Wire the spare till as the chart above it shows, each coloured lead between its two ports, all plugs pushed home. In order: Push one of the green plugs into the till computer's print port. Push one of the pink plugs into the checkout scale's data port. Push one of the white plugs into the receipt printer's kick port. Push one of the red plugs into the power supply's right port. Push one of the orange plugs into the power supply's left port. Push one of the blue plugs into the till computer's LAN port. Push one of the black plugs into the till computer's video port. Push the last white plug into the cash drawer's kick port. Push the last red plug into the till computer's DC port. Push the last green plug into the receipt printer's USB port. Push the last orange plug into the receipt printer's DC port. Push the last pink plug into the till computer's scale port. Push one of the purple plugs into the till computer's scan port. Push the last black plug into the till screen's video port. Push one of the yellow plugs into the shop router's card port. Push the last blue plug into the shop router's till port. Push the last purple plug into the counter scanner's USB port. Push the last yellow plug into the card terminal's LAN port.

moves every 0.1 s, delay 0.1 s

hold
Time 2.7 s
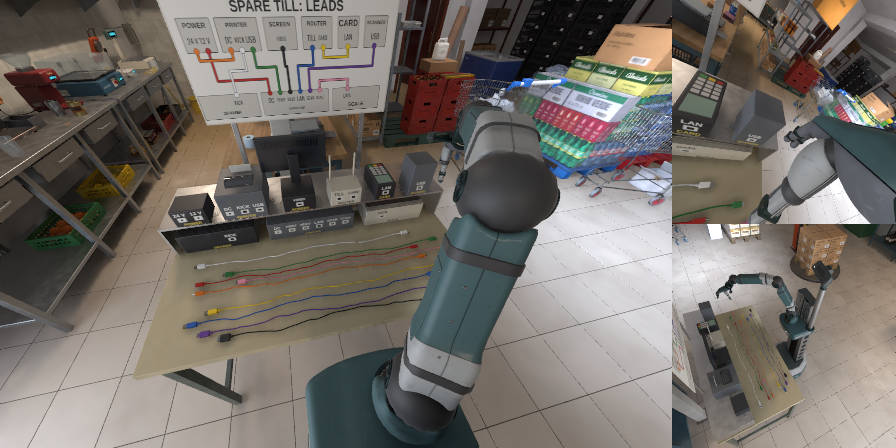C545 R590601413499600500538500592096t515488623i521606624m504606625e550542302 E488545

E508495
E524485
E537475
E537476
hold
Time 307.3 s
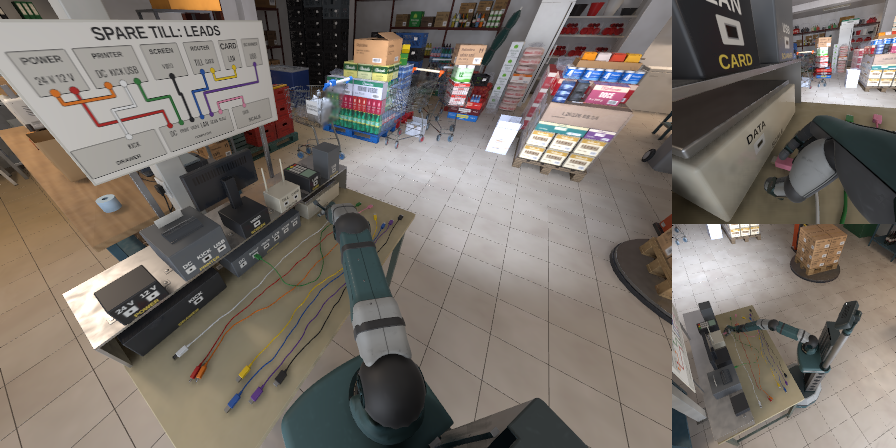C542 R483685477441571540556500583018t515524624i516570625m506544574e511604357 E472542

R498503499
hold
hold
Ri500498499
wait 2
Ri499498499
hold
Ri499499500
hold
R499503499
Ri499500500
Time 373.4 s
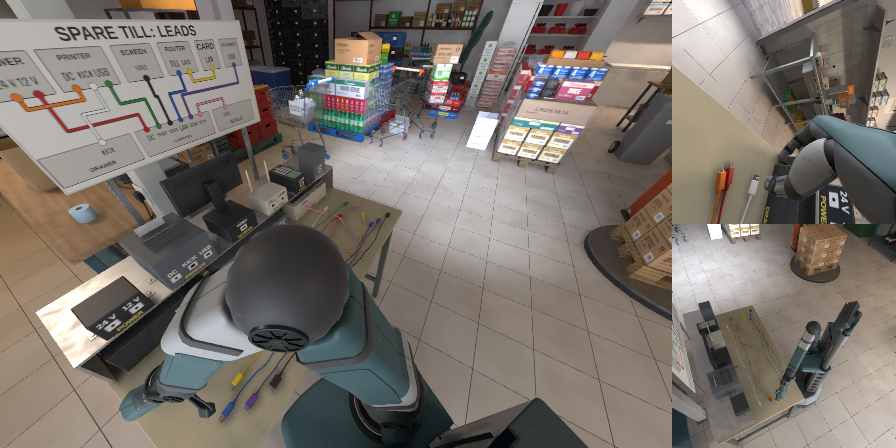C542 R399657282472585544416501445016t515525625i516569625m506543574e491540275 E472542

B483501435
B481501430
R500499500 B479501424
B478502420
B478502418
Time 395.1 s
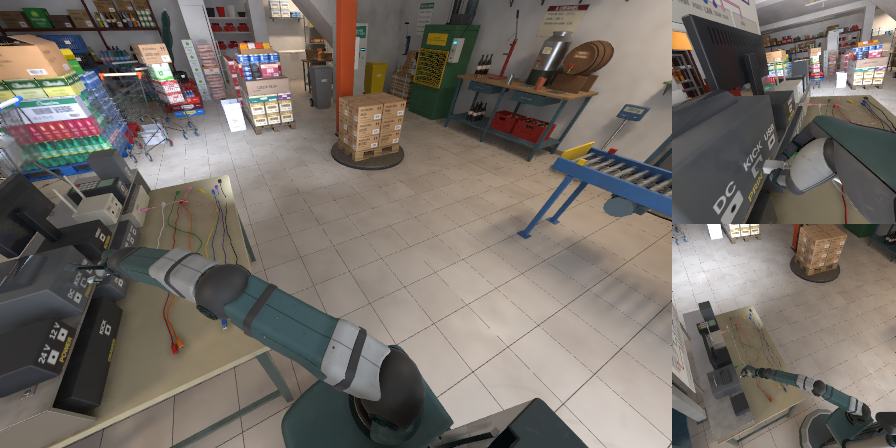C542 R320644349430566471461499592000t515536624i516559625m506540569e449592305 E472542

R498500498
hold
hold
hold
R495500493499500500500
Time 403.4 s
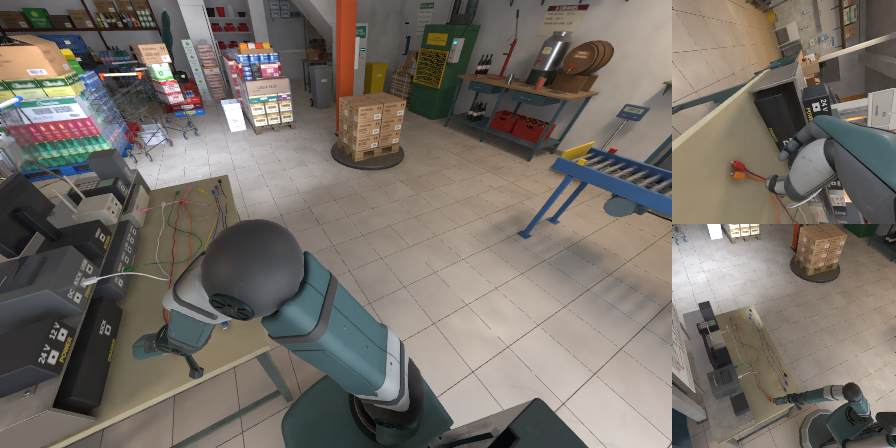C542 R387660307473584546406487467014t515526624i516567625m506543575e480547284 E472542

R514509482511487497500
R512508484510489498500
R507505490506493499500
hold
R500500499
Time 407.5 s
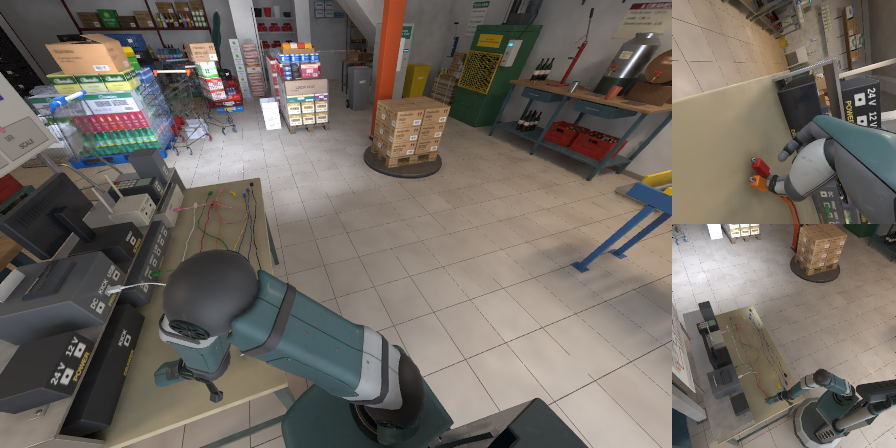C542 R390684300472586543407486466013t514527624i516567625m506543575e464559285 E472542

R504503502500501500500
R505503504
R507502505500501500500t502496501
R508502505500502500500t503494502
R508502505t504494502
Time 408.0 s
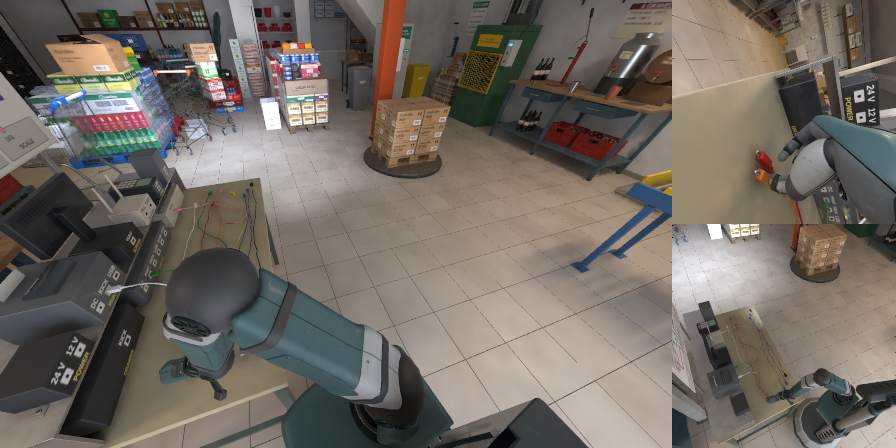C542 R393685302472586543406486467012t514528624i516567625m506543575e464559286 E472542

R506500504t501498500
R504499503500501500500t499501500
R502497502
R500494501
R497492498500499500500
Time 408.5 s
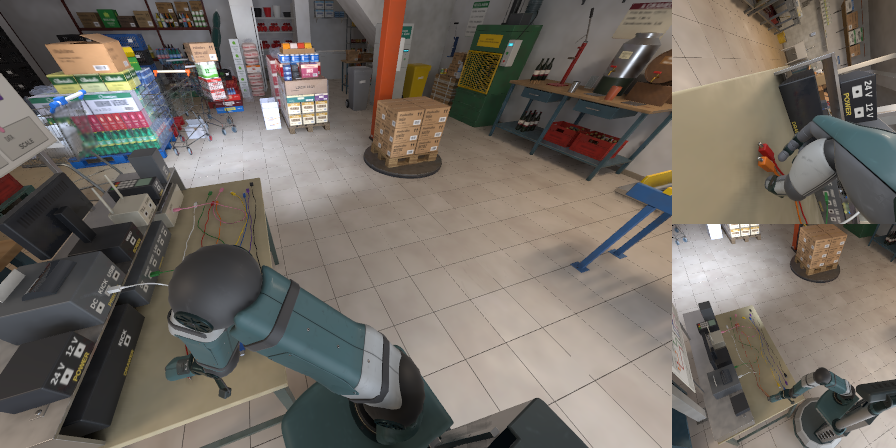C542 R395684303473586544406486469014t515526625i516567625m506543575e465558286 E472542

R495491496
R496494497
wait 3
R500500500
hold
hold
R495504497500499500500
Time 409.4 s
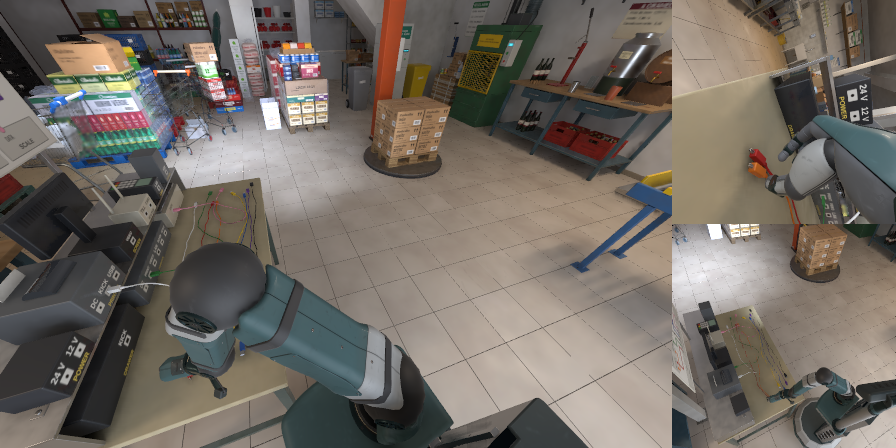C542 R394682302473586543406486468014t515526625i516567625m506543575e467557286 E472542

R491507494500498500500
R492508494
R495507496
R498506498
R499506499t502500500
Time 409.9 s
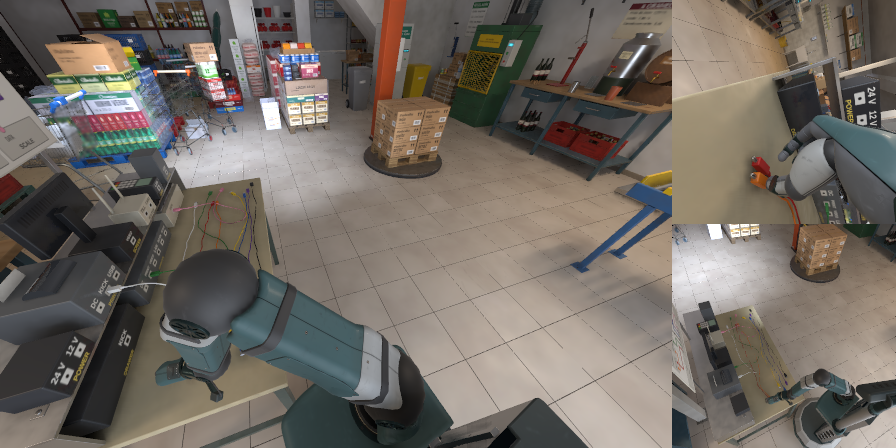C542 R390684300472586543407486466014t513526625i516567625m506543575e464559285 E472542

Rt504500500
Rt505499500
Rt506499500
Rt507499501
Rt508498501
R501504500
R503504501t509498501
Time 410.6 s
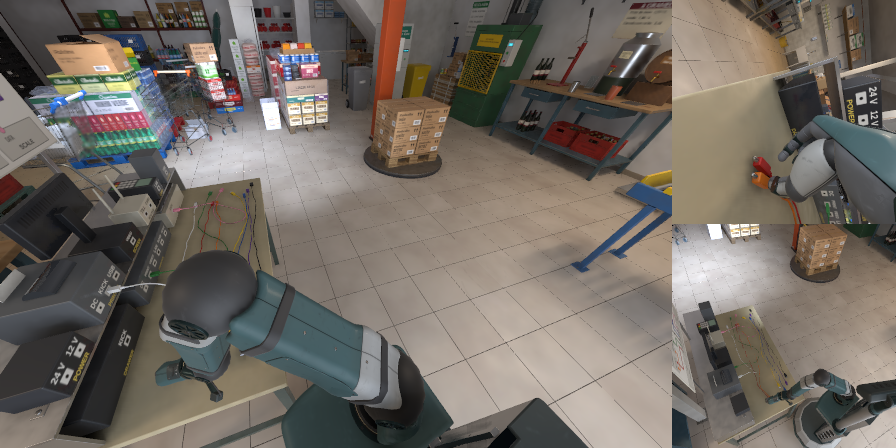C542 R390685301472586543407486466013t512527624i516567625m506543575e463560285 E472542

R505505502500501500500
R507505504t509496501
R509504505500502500500t509493502
R509504505
R505502504t504496501
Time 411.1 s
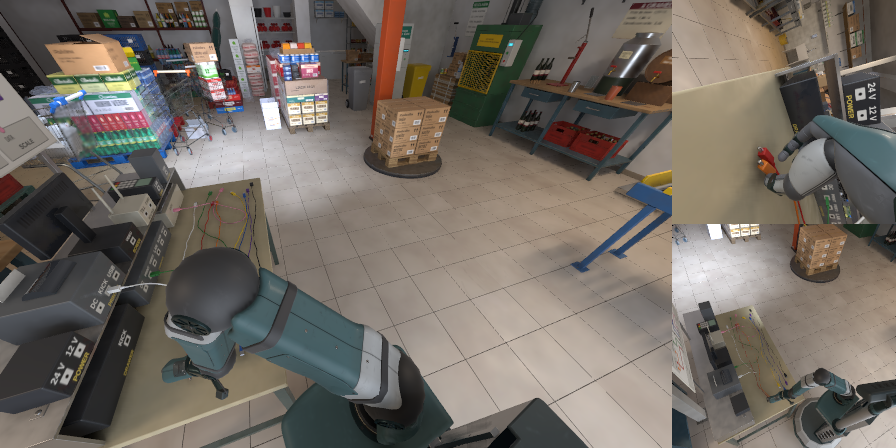C542 R394685302473586544406487468014t520526625i516567625m506543575e464559286 E472542

R504499502500501501500t496500500
R502496501t494502499
R500493501t494502499
R498491499
R497490497
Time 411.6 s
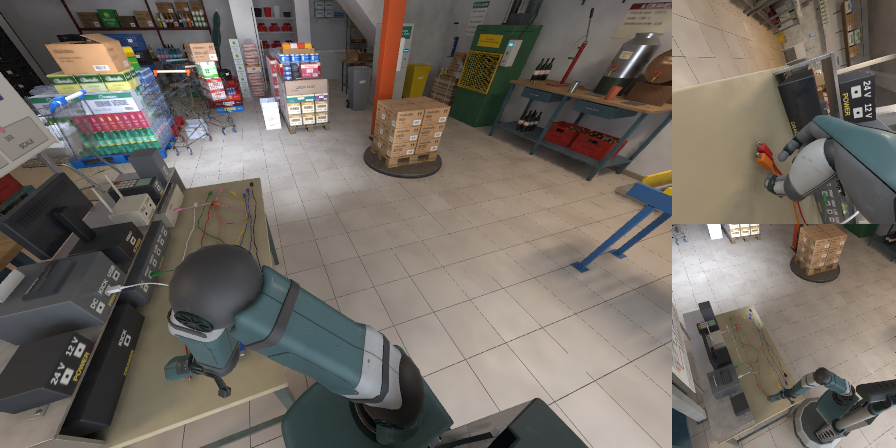C542 R395684303472586544406486469014t516526624i516567625m506543575e465558287 E472542

R498493498
R499497499500500499500
hold
R500500500500500500500
hold
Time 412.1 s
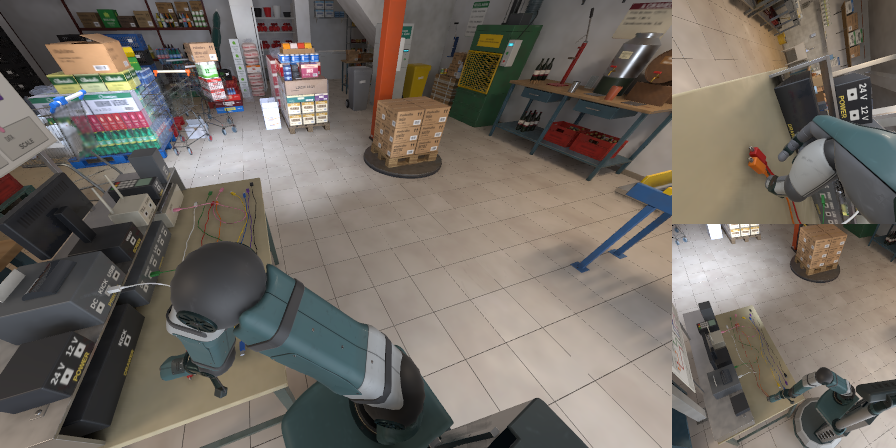C542 R394681303473586543406486468014t515526624i516567625m506543575e467556286 E472542

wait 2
R502500498500499494500
R504500495499498488500
R505500493499497486500
R505500493499497486500
R504501496501495488500
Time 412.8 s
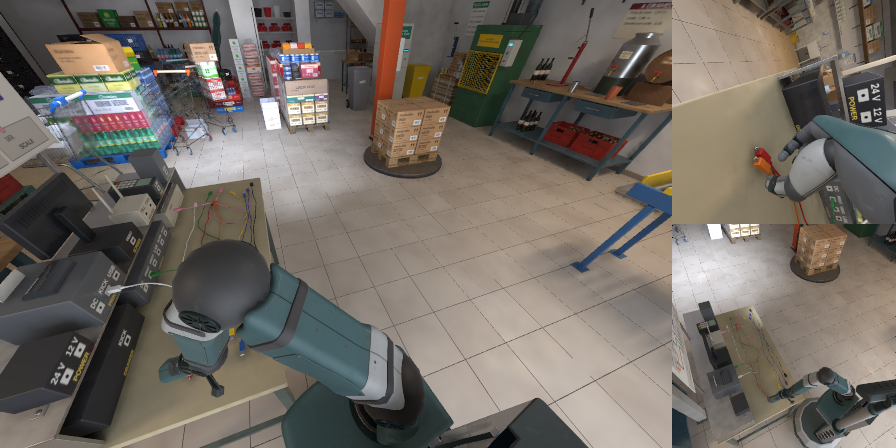C542 R396682301483589542406498466014t515526624i516567625m506543575e469555285 E472542

R501501499503493489500
R500502501504492490500
R500503502504492491500
R500504501503494493500
R500505500502495495500
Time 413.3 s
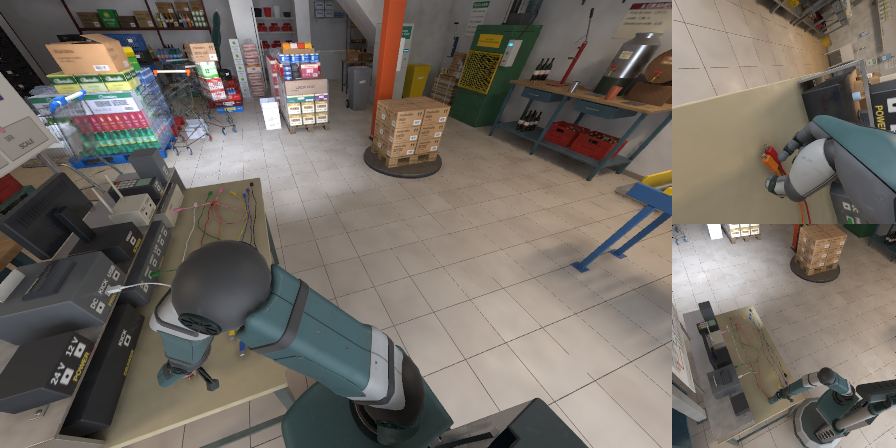C542 R397683301496589546412519456014t515526624i516567625m506543575e469554284 E472542

R500504500501497497500
hold
Ri500502501
hold
hold
R499502500i499503501
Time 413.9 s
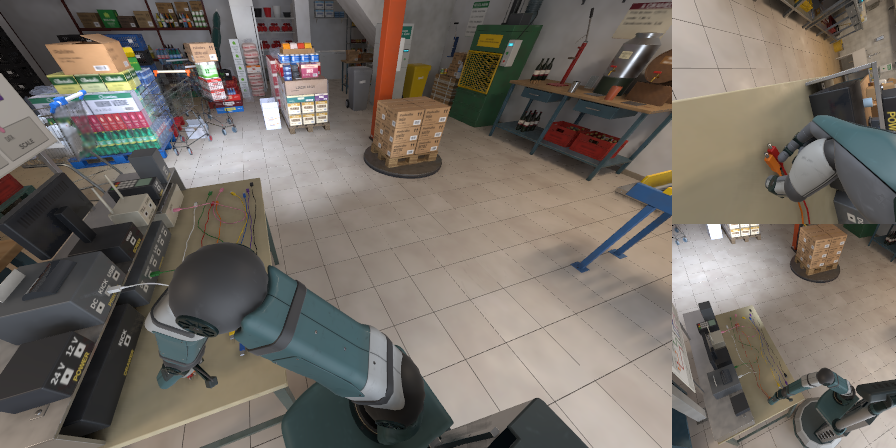C542 R397684301498588548416524452013t515526624i515566625m506543575e468555284 E472542

R497502499
R495502497500499500500i499504501
R493502496i500506501
R492502496500499500500
R492502496500499500500i500507501
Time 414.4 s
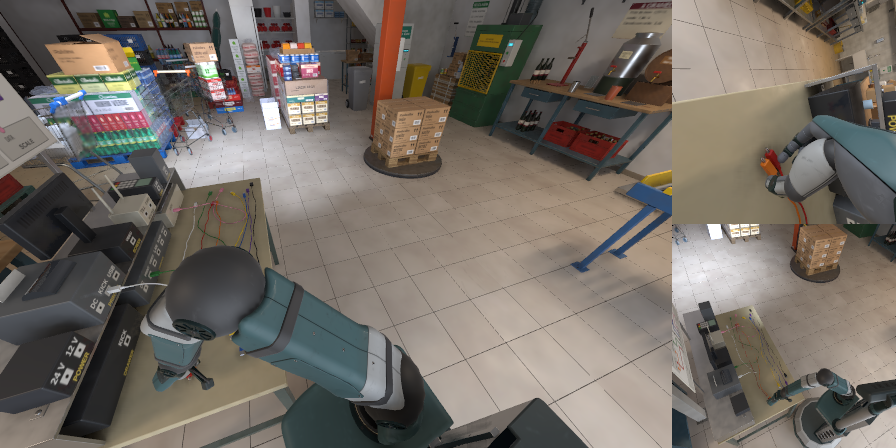C542 R394684299497588547416524451013t515526624i515566625m506543575e467556284 E472542

R493501496500499500500i500502500
R495499496500499500500i500499500
R497496498i500497499
R499493499500501501500
R498491498497505505500
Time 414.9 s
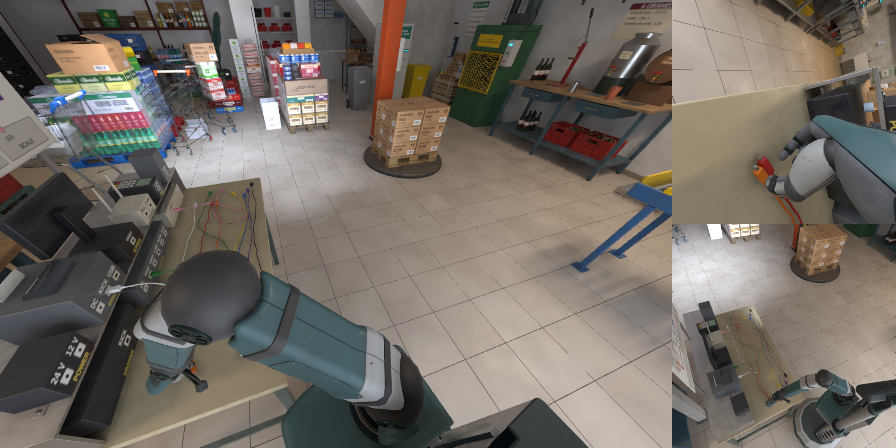C542 R392683298497588547417524450015t515526624i515568625m506543575e466557283 E472542

R497490496495508509500
R498493497496506507500
hold
hold
R500500500500500500500
hold
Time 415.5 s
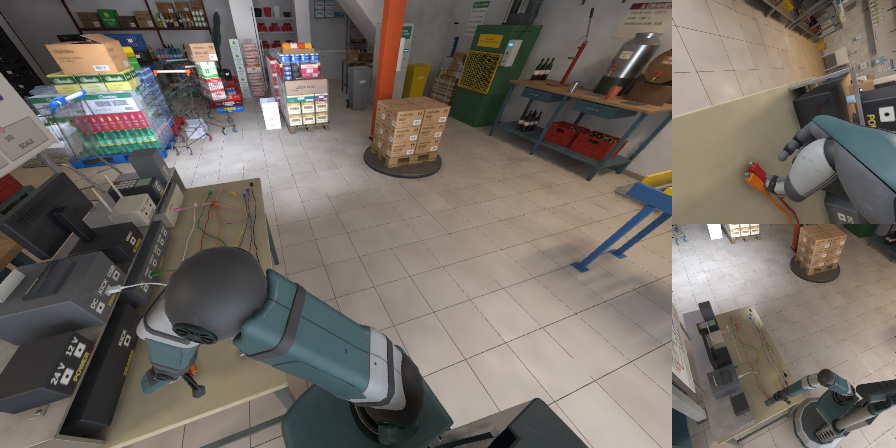C542 R391680296493590544411514456014t515526624i515567625m506543575e468555282 E472542

hold
R507502493499501503500
R514503486497502505500
R516506485497502506500
R512509488497502506500
R506512493498502505500
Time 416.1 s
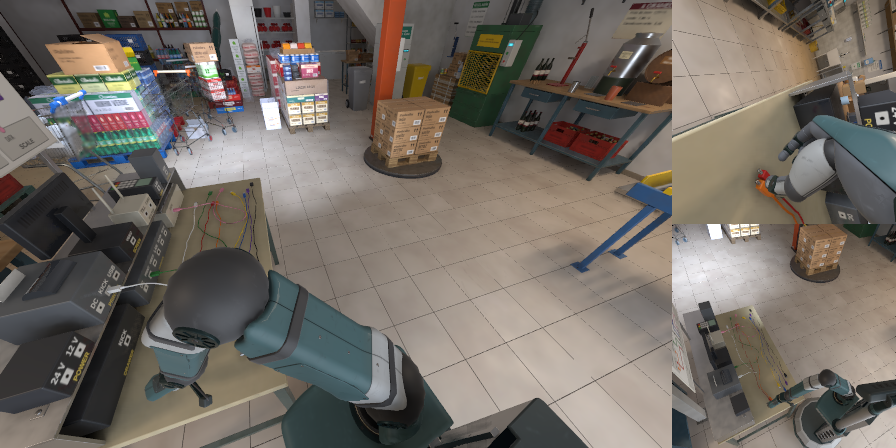C542 R395681292488590541410507458014t515526624i515567625m506543575e469554281 E472542

R502512497498502504500
R501510499
R500507501499501502500
R498504503
R496502505500501500500
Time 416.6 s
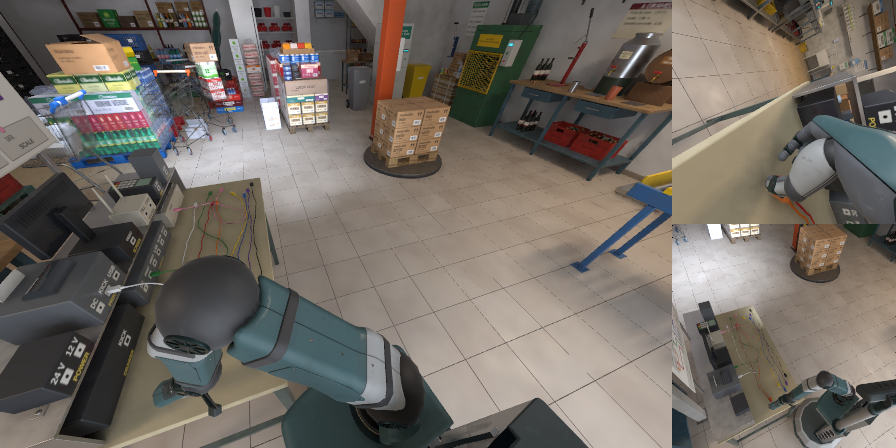C542 R396687290483591539408500460014t515526624i515567625m506543575e466557280 E472542

R494500505
R494500503500501500500
R494499501
R493499499500500500500
R491500497500499500500
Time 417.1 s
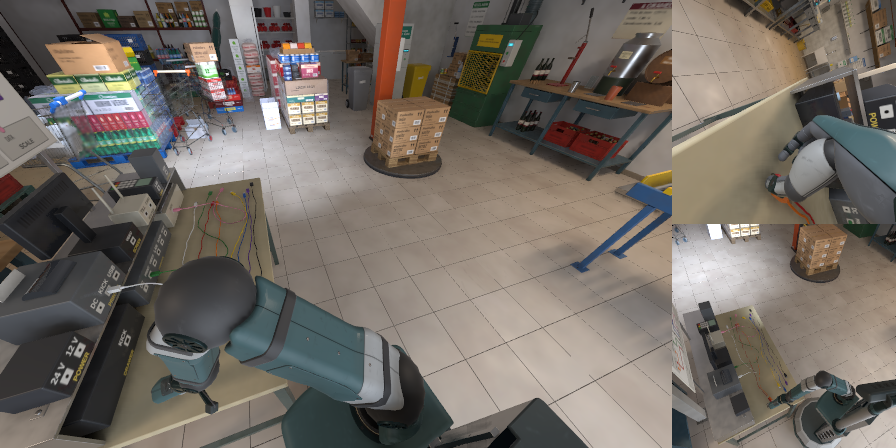C542 R393687292484591539408500462014t515526624i515567625m506543575e465558281 E472542

R489500496
R488500496500499500500
R487500496500499500500
R487500496500499500500
R488499497
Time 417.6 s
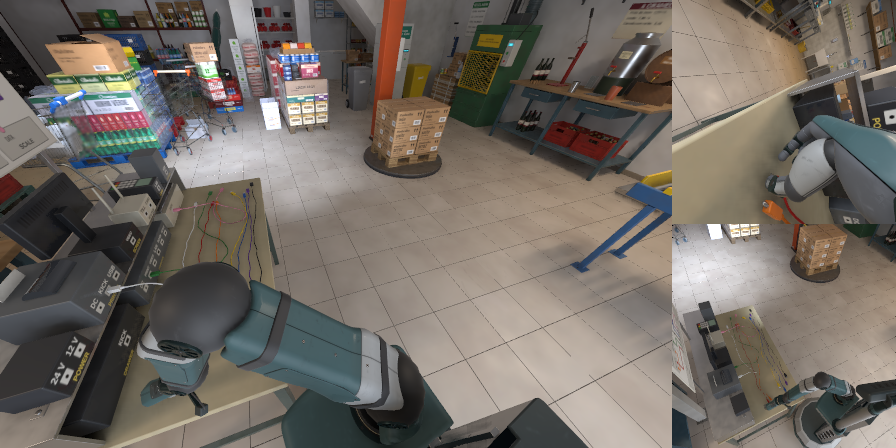C542 R388687290483591539408500460014t515526624i515567625m506543575e463560280 E472542

R494495498
R500490500
R503486501
R503482503499502500500
R503476506497504499500
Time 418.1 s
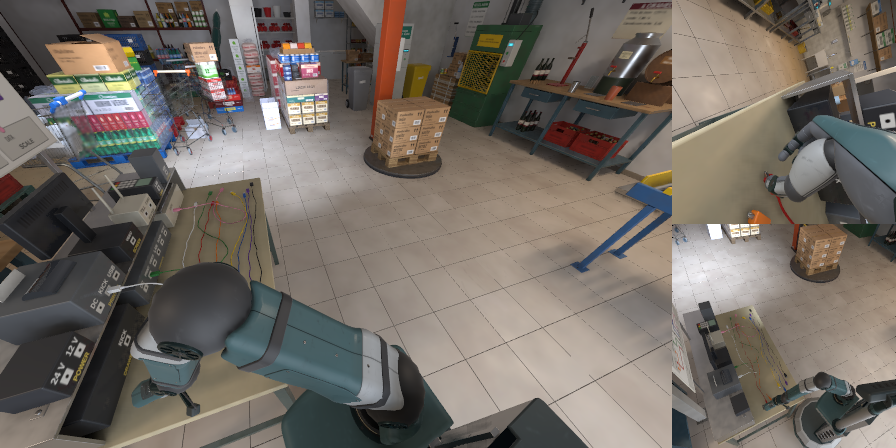C542 R385684289483591538409500460014t515526624i515567625m506543575e464559280 E472542

R503471509496506498500
R504469511496507498500
R503469511496507499500
R502474509496506499500
R502481507497505499500
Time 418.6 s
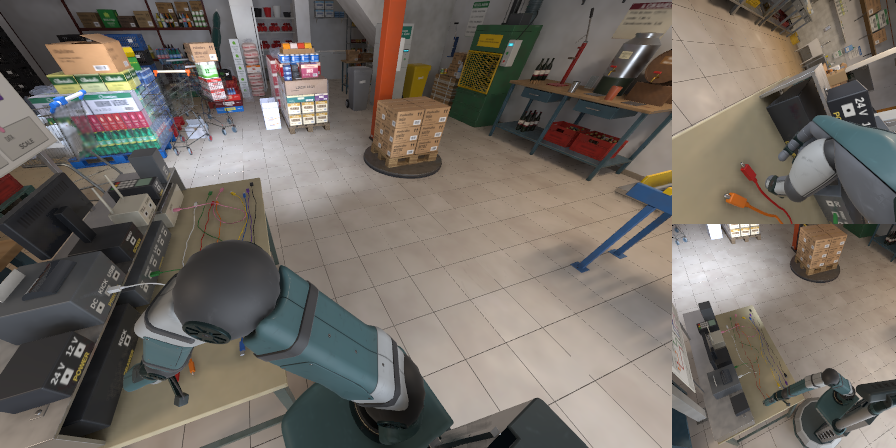C542 R387669293489593534405500469014t515526624i515567625m506543575e474550281 E472542

R501489504
hold
hold
hold
hold
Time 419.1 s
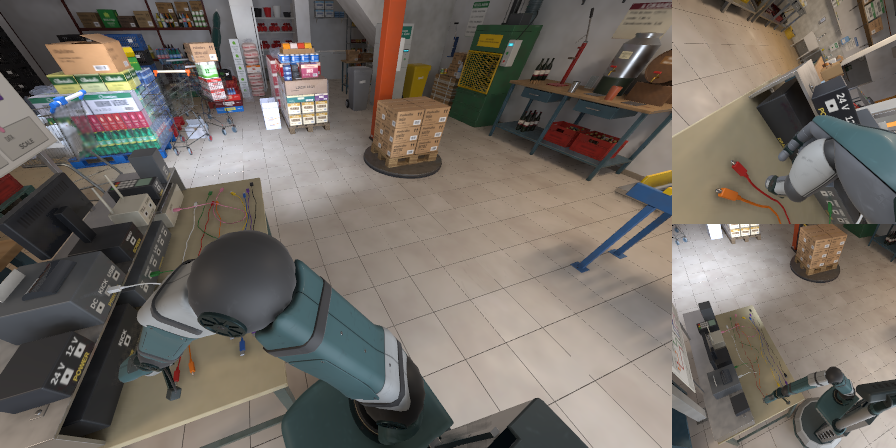C542 R387664295491594532404500474014t515526624i515567625m506543575e478548281 E472542

R499511500501499500500
R498523499503497501500
R497532499504496501500
R497534499504495501500
R498532499503497501500
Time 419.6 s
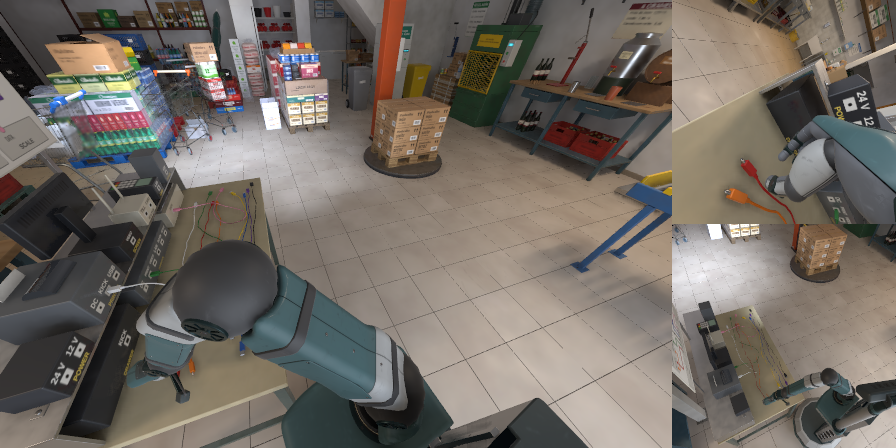C542 R386674295489593535405500469014t515526624i515567625m506543575e472552282 E472542

R498527501502498501500
R498520502
R499516502
R500512502
R500509502
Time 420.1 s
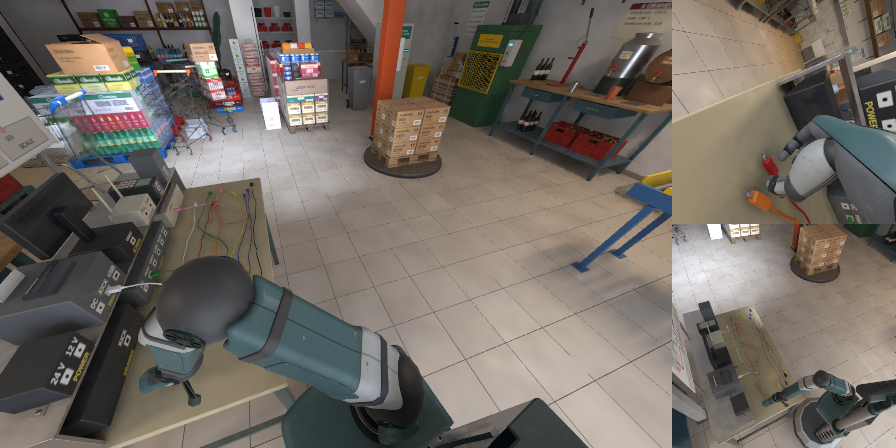C542 R385686296487592537406500467014t515526624i515567625m506543575e463560283 E472542

R500505501
hold
Rt500501500
Rt501506499i501495499m500500498
Rt501507499i501494499m500500497
Rm500500497
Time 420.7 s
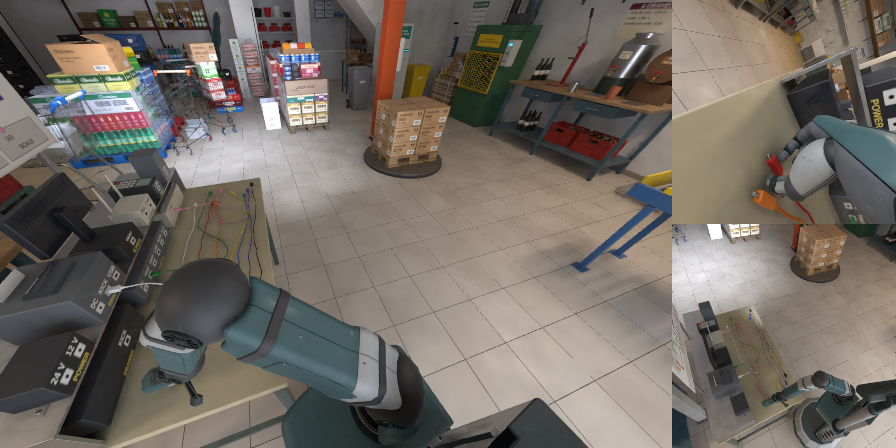C542 R385688296487592537406500467011t515529624i516565624m506543574e462561283 E472542

Rm500500497
Rt499494501i498505501m500500502
Rt499499501i499501501m500500503
Rt499501501i499500501
hold
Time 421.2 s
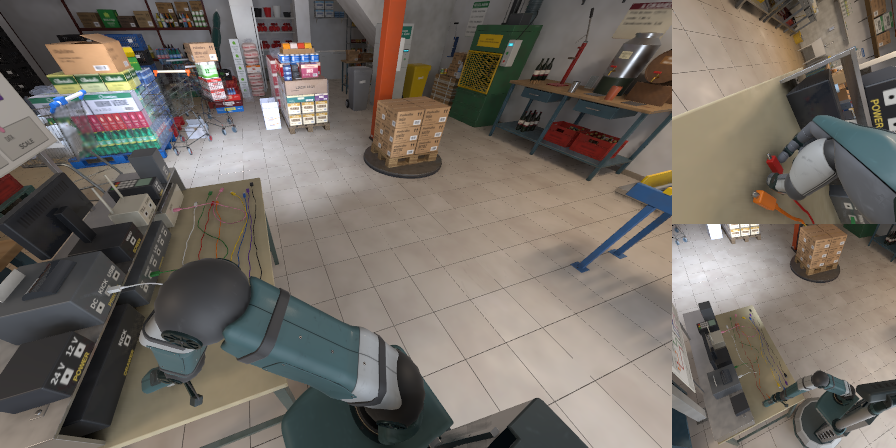C542 R385688296487592537406500467009t515530624i515564625m506543573e462561283 E472542

Rt500504500i500496500
Rt500505500i500496500
Ri500496500
Rt500504500i500495500
Rt500499500i500497500
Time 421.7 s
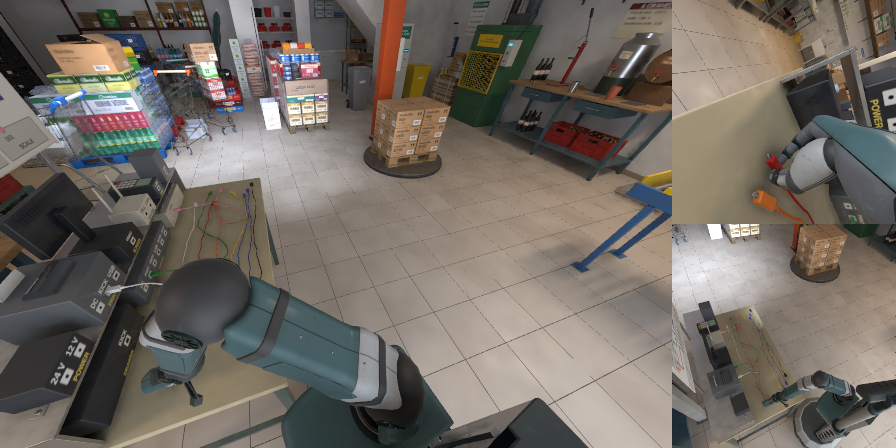C542 R385688296487592537406500467002t515535624i515561626m506543574e462561283 E472542

Rt501503499i501496499
Rt501508497i501492497m500500497
R500501501499501500500t501512496i502489496
R498500502495505499500m500500497
R497500503491510497500m500500497
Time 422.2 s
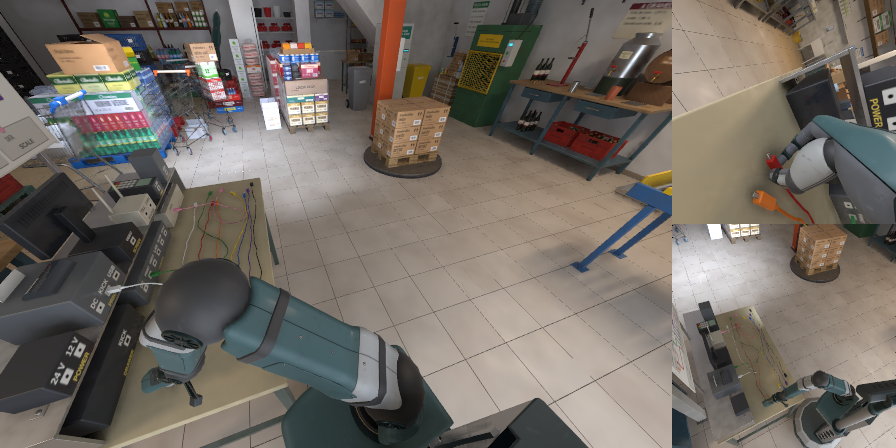C542 R385688296487592536405499468000t515536624i516559625m506544572e462561283 E472542

R496500504489513497500t501509497i501492497m500500497
R496500504488515497500t501505499i501496499m500500497
R496500504488515498500m500500497
R496501504489515499500m500500497
R496501504489515500500i500496499
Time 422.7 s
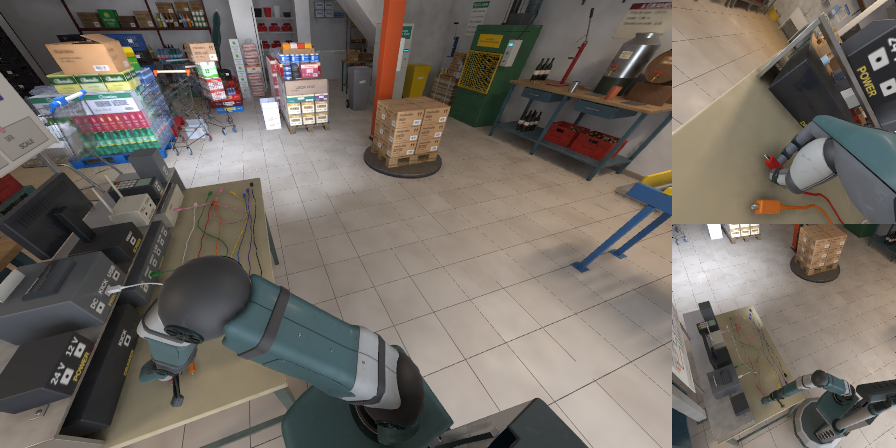C542 R383687297499598518400500493000t515536624i516559625m507544567e461562285 E472542

R497501503489515500500
R497501503490515501500t500508498i500494498m500501499
R498501504490515501500i501493498m500501498
R498501504490515502500t501510497i501492497
R498501504490515503500t502511497i502491497m500500498
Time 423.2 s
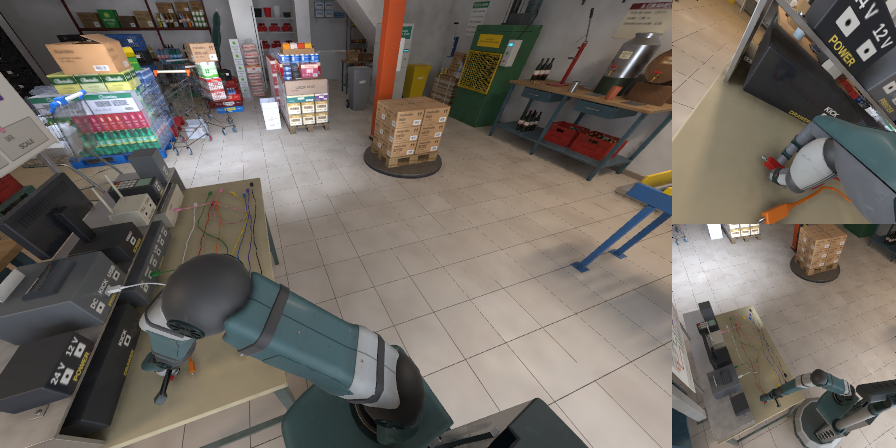C542 R382688298500600499402500521001t515536624i516559625m507545565e461563287 E472542

R498501503490515503500t502512496i502490496
R498501503490515504500
R498501503490515505500m500500499
R499501503490514505500t501511496
R499502503490514506500
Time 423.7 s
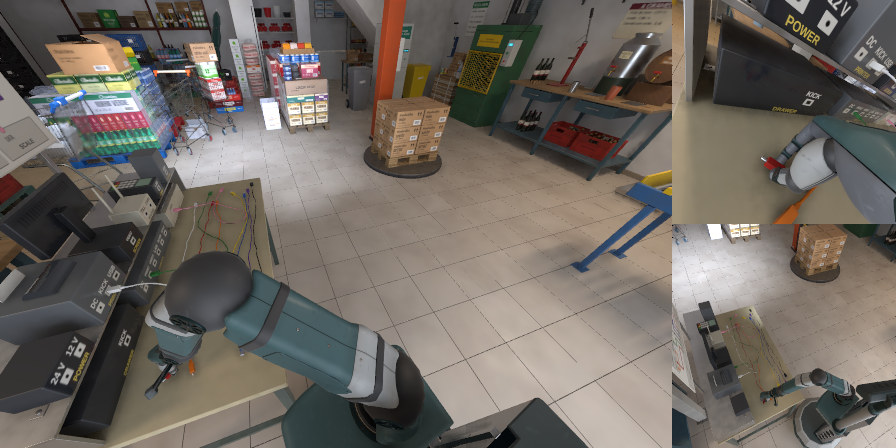C542 R380688299490598481412500547000t515537624i516559625m507545563e460564288 E472542

R498502503490514506500
R499502503490514507500
R499502503490513508500
R499503502490513509500
R498503502490512510500
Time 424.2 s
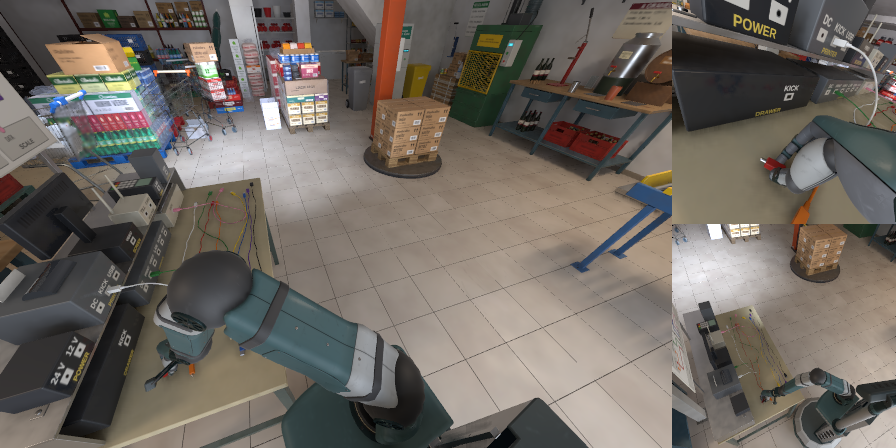C542 R379688300471591469426500568000t515537624i516559625m507545563e460565289 E472542

R499503502490512511500
R498504503490511511500
R499504503491510512500
R498505502491509513500
R497505502491509514500
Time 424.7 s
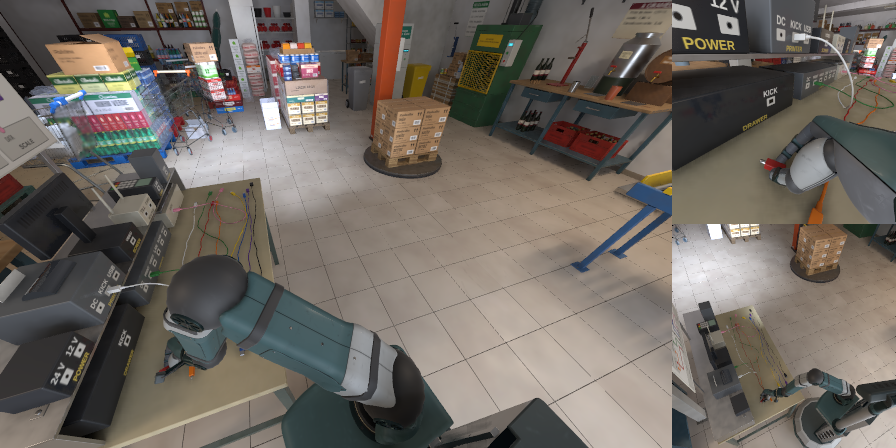C542 R377688301447576462442500581000t515537624i516559625m507545563e457568291 E472542

R498505502491508514500
R497505503491507515500
R497505503492507515500
R497505502492506516500
R497505502492505515500
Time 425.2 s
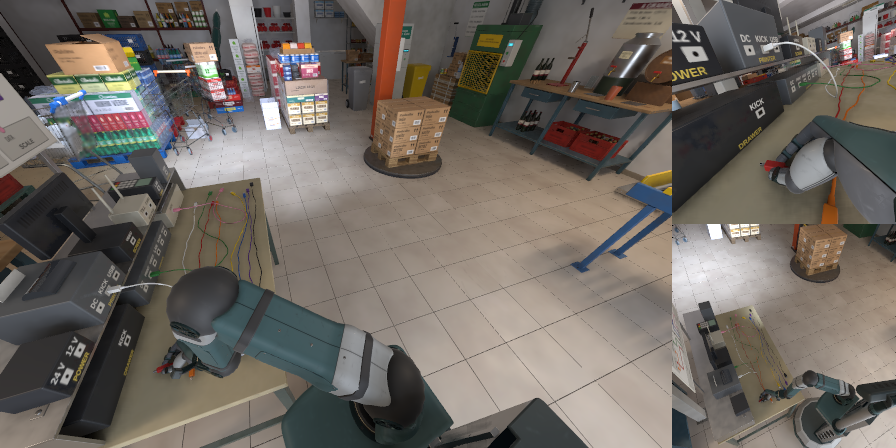C542 R375689302424552461454500589000t516537624i516559625m507545563e452577292 E472542

R498504501495503510500
hold
hold
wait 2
Rt500517494i502483494
Rt501523491i503478491
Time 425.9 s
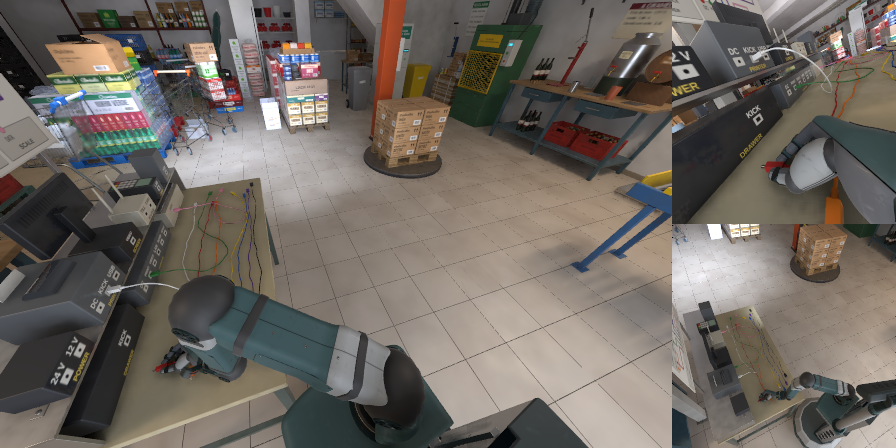C542 R374689302417540461457501590000t517537624i516559625m507545563e448584293 E472542

Ri504478491
Rt501523490i502478490
Ri497478489
Rt502522490i502477490
Ri504478490m499498503
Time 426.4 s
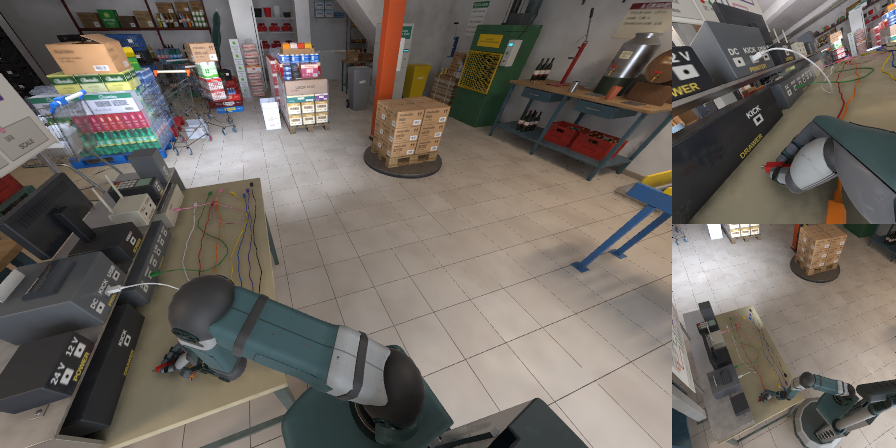C542 R374689302417540461457501590000t516538624i516558625m507545563e448584293 E472542

R500501500
Rm499498503
Rt502522491m500498503
Rm500498503
Rm500498503
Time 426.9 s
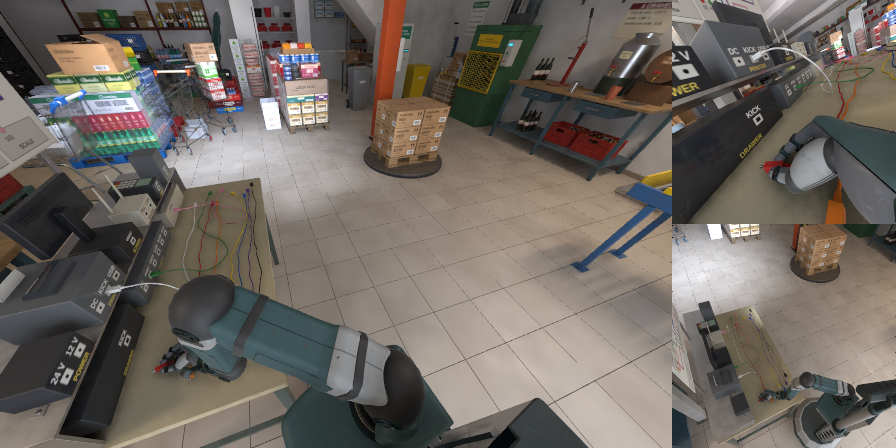C542 R374689302417540461457501590000t517538624i519558625m506542567e448584293 E472542

Rm500497502
hold
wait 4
R500495500
R500488500
R500480500
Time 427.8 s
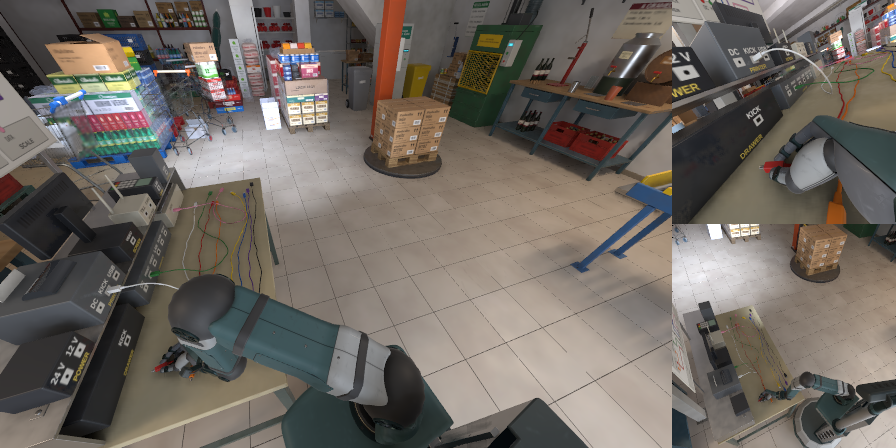C542 R374688303418541461457501590000t516538624i519558625m506538569e449583293 E472542

R501474500
R504467501498501498500
R508462503496502496500
R514463506493504492500
R519467509490505489500
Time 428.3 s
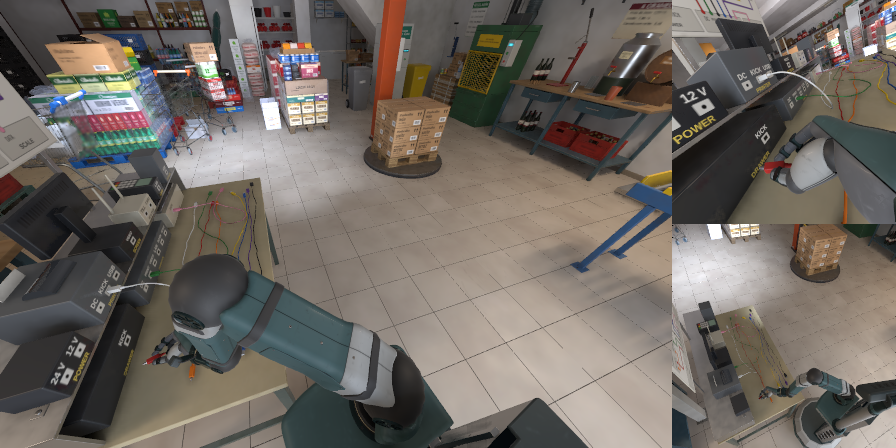C542 R377672304418542461459506591000t514538623i519558625m506538569e457569292 E472542

R521473510489507488500
R521477509489507488500
R519477509489507488500
R514474509490507489500
R501467506492505491500
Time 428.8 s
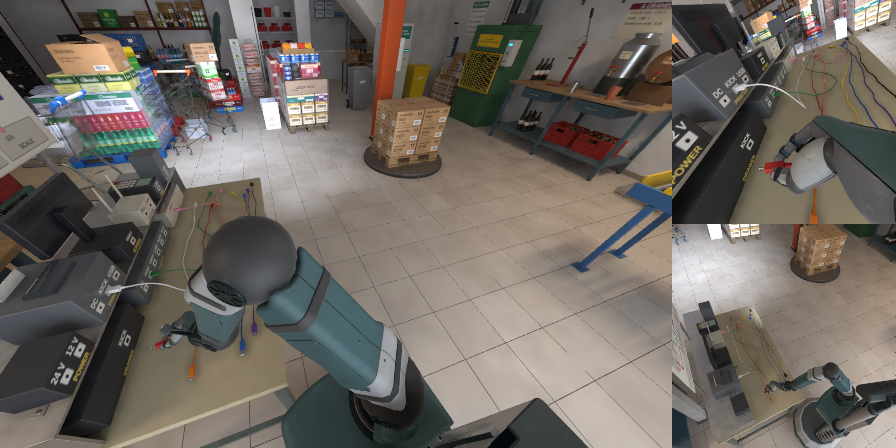C542 R387658308423551461475532591000t514538623i519558625m506538569e477550289 E472542

R486462503494502493500
R472467498496500495500
R464477494497499498500
R464489492497499499500
R469499491497500499500
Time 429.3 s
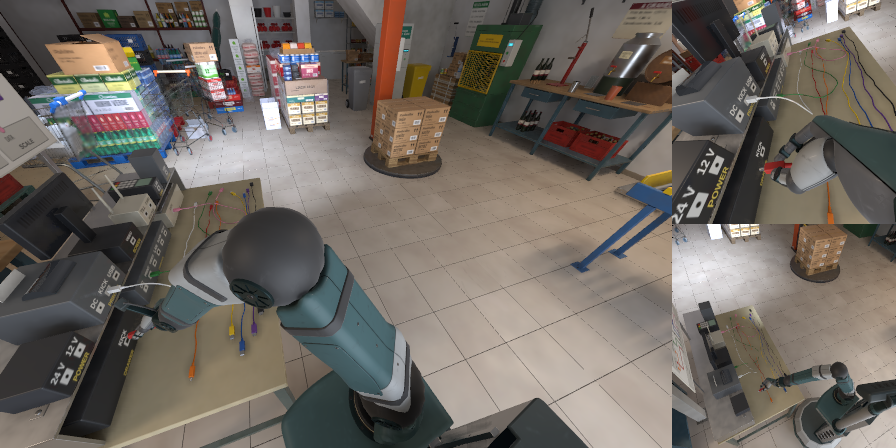C542 R376643308427554458481542589000t514538623i519558625m506538569e485544286 E472542

R476503492497500499500
R482503495498500499500
R487502496
R490501497499500500500
R495501498
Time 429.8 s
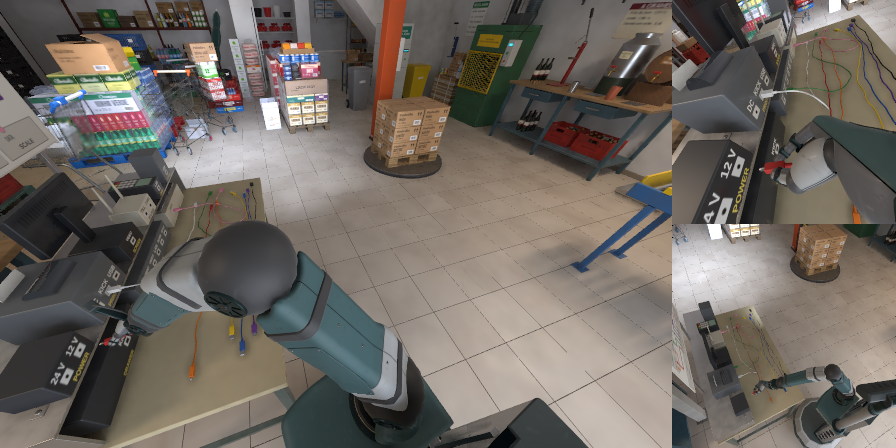C542 R365644304428554456481546587000t514538623i519558625m506538569e477548286 E472542

hold
hold
hold
hold
hold
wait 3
